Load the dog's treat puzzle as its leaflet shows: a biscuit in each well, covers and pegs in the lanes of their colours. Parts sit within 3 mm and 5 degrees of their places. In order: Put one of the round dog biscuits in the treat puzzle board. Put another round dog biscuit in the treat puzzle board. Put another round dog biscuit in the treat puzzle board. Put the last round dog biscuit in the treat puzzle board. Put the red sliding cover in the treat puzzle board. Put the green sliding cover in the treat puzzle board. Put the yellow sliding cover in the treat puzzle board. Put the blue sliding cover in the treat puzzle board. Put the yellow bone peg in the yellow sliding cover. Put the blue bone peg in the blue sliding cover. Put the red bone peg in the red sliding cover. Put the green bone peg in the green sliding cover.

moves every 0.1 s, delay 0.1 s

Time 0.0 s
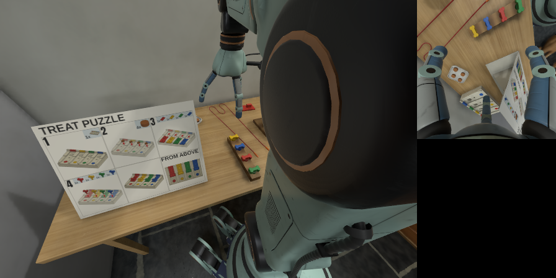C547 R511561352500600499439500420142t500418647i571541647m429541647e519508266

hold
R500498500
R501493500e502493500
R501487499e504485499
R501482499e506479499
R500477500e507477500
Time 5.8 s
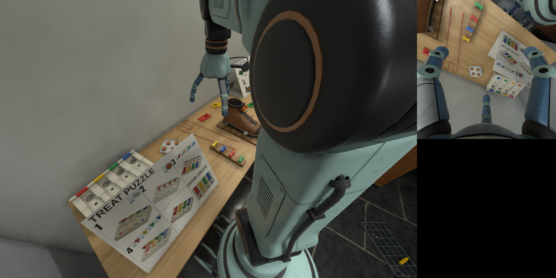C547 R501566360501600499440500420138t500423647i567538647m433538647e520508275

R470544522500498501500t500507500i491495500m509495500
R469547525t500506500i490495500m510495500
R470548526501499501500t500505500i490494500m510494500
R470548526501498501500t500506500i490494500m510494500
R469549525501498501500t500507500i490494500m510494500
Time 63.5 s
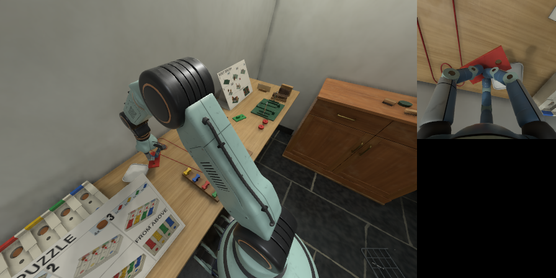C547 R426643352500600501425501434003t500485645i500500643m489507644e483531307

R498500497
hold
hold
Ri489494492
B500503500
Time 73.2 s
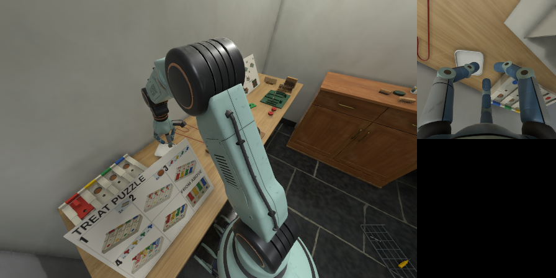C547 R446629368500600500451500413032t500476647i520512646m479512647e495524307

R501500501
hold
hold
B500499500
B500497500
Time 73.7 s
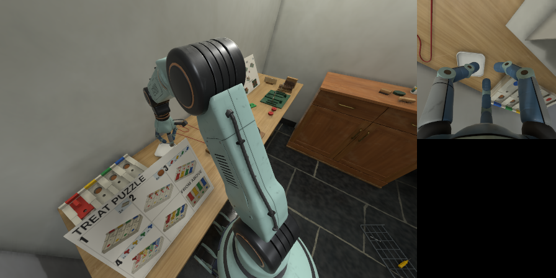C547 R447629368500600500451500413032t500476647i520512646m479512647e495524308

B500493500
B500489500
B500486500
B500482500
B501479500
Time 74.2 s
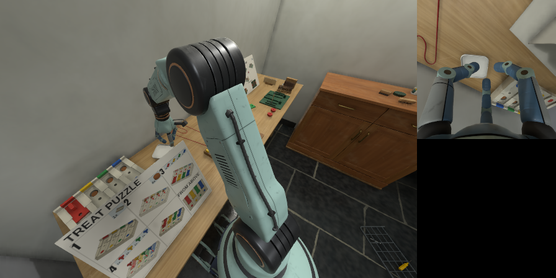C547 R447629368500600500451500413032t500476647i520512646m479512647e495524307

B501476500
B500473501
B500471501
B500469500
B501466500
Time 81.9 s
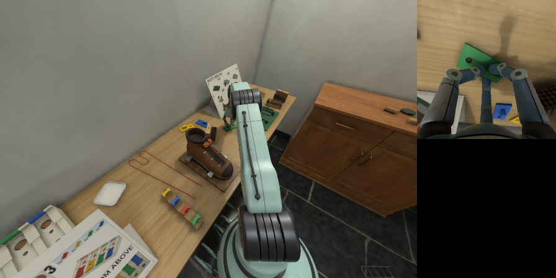C547 R533661438500600500415500447010t500488645i513507646m488506646e528567356

R500494500m518491489
R500484499
R499471494500501500500
R497459486500503500500
R489452481500505500500
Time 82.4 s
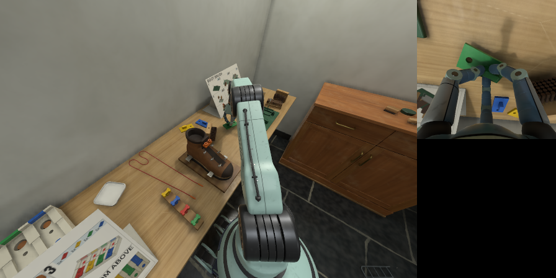C547 R533652436500600500415500448010t500488645i513507646m488506646e527562354

R476453478499507501500
R462460478499508501500
R452468480499508500500i482492490
R445476481499509500500
R443484482499509500500
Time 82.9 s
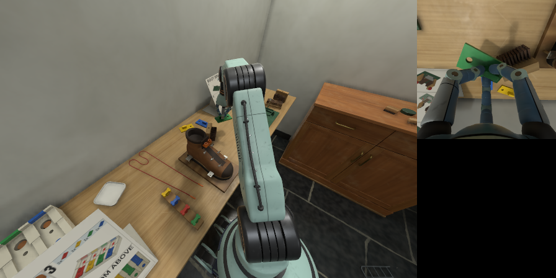C547 R515630425500600500408500460010t500488645i513507646m488506646e519543341

R443489482500509500500
R441494481500509501500
R442497480499509501500
R442500478499509501500
R443504476500508501500
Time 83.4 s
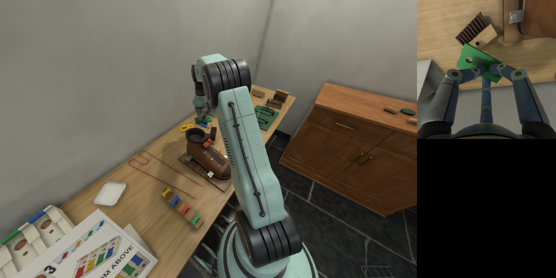C547 R483626414500600500403500477010t500488645i513507646m488506646e506538333

R445506474500508500500
R446508470499509500500
R449511468499509501500
R453514465500509501500
R457516460500509501500
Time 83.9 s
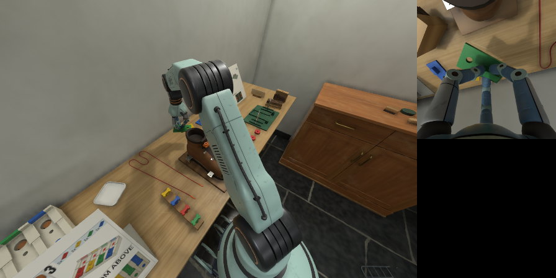C547 R453631397500600500400500493010t500488645i513507646m488506646e494537326

R462517455499509501500
R467519452499509501500
R473520450500508501500
R480522446500508500500
R487520447499507500500i482492489m519492489
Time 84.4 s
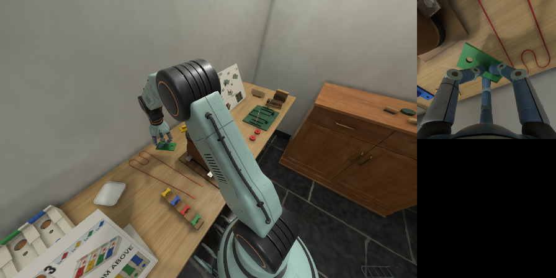C547 R435641371500600501401500510010t500488645i513507646m488506646e486534316

R493518452499505501500
R497514462499503501500
R500511472499502500500
R500506484
R500502494
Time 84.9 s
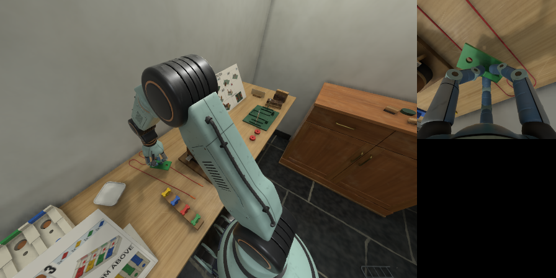C547 R433649350500600500402500518010t500488645i513507645m488507646e485530307

hold
hold
R500500500 B500501500
B500505500
B500510500
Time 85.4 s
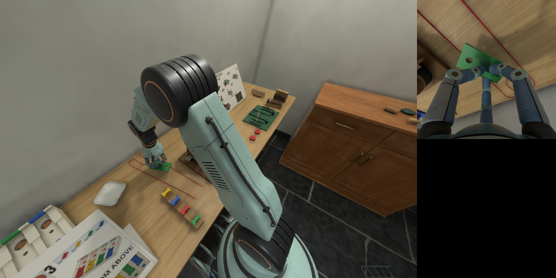C547 R433650349500600500402500518010t500488645i513507645m488507646e484530306

B500515500
B500519500
B500523500
B500527499
B500530499
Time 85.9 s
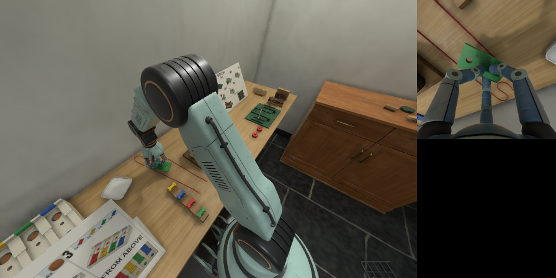C547 R433650349500600500402500517010t500488645i513507645m488507646e485530307

B500532500
Rt500511494i481492489m519492489 B499534500
B499536500
B500537500
B500537499
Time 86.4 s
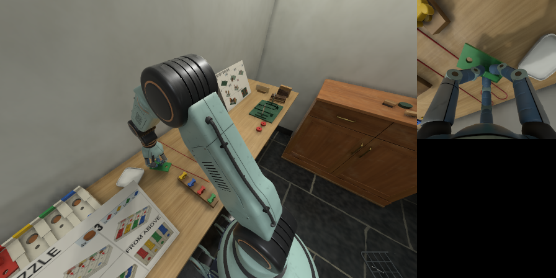C547 R433650349500600500402500517010t500488645i513507646m488507646e486530308

B500535499
B500534500
B500532500
B500529500
B500526500
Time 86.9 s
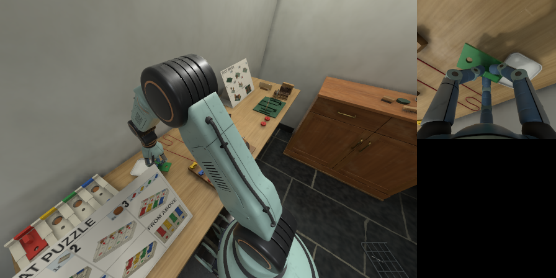C547 R433650349500600500402500517010t500488645i513507646m488507646e486530308

B500523500
B500519499
B500514499
B500509500
hold
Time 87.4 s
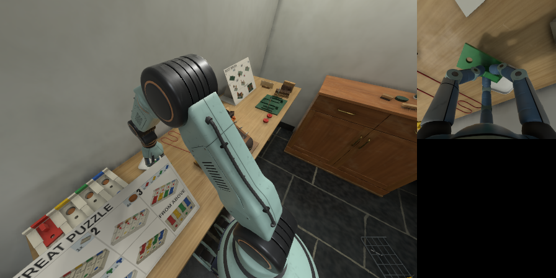C547 R433650349500600500402500517010t500488645i513507646m488507646e485530307

Ri480493488
hold
hold
hold
R492498492500501500500
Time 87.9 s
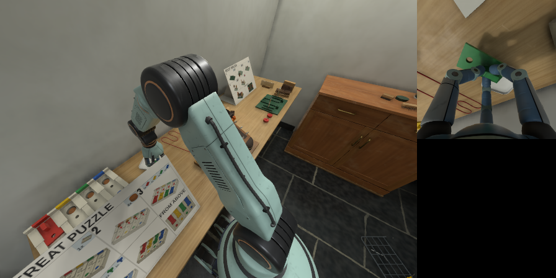C547 R433650349500600500402500517010t500489645i512507645m488507646e484530307

R483496483500502500500
R475495472500505500500
R470494463500508500500
R469494457500508500500
R471495455499509500500
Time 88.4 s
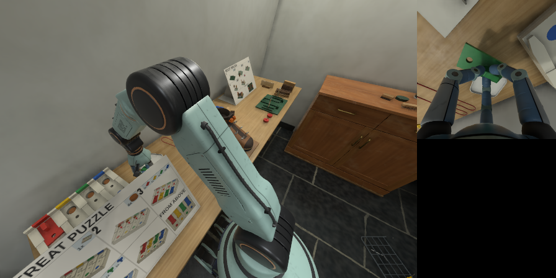C547 R421647335500600501403500526010t500489645i512507645m488507646e481529302

R473495453499509501500
R474496451499509501500
R476498450499509500500t500510495m520493489
R477499450499509500500
R479500452499508500500
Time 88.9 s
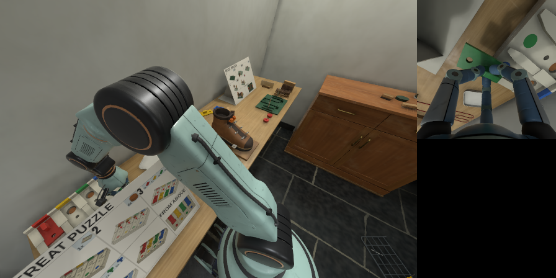C547 R407645308500600500409500542010t500488645i512507645m488507646e476530292

R482502457499507500500
R487504467
R491504477500502501500
R496502489
hold
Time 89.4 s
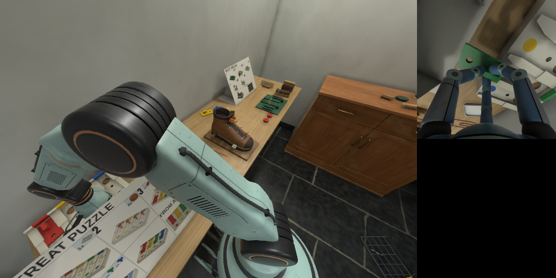C547 R400647290500600501414500550010t500489645i512507645m488507646e471532284

R500500500
hold
R499501501
R496508503501499499500
R491514505502499499500
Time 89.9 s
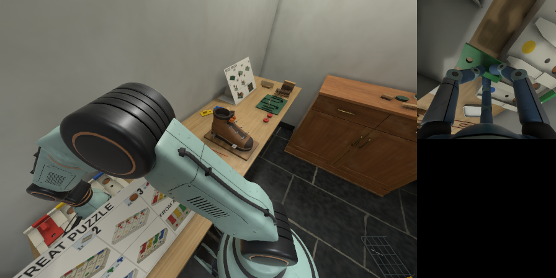C547 R399647290500600501413500550010t500489645i512507645m488507646e470532284

R483511509502500499500
R477505513502500499500
R473502517
R470501518
R469501518
